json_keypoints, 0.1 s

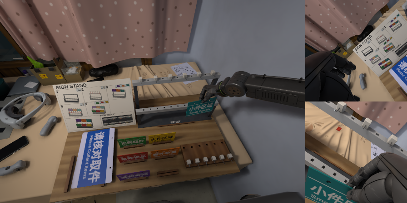R 524 -311 309, -8 21 -97, 100 0 -9, 0, tips 12 35 105, 20 44 106, 5 46 105, -8 35 47, -18 35 43. L 266 384 582, 0 0 -100, -100 0 0, 81, tips 13 10 103, 18 -89 104, 3 -90 105, -11 -90 102, -24 -88 86. Base. Head -8 50. Camera 128 -11 821, 64 -9 -77, -14 -99 0
{"right": {"points": [534.5, -336.9, 425.3, 514.4, -311.1, 309.5, 534.4, -311.1, 307.7], "thumb": [12.3, 35.5, 104.6], "index": [20.3, 44.4, 105.9], "middle": [5.0, 45.8, 105.1], "ring": [-8.0, 35.2, 47.0], "little": [-18.3, 35.2, 42.9]}, "left": {"points": [265.9, 384.4, 702.0, 215.4, 384.4, 582.1, 316.0, 384.4, 581.9], "thumb": [12.6, 10.4, 103.3], "index": [17.7, -89.0, 104.3], "middle": [3.3, -89.5, 105.3], "ring": [-10.5, -90.1, 102.1], "little": [-23.7, -87.9, 85.8]}, "base": [0.0, 0.0, 0.000], "head": [-0.141, 0.873]}

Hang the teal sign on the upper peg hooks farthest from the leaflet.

{"right": {"points": [574.7, -381.4, 445.7, 560.4, -356.4, 328.8, 580.7, -356.4, 328.1], "thumb": [14.5, 51.1, 98.1], "index": [18.2, 36.5, 102.7], "middle": [4.5, 38.1, 101.4], "ring": [-8.1, 35.0, 47.1], "little": [-18.1, 35.3, 42.8]}, "left": {"points": [266.2, 384.6, 701.9, 215.7, 384.4, 582.0, 316.3, 384.4, 581.8]}}
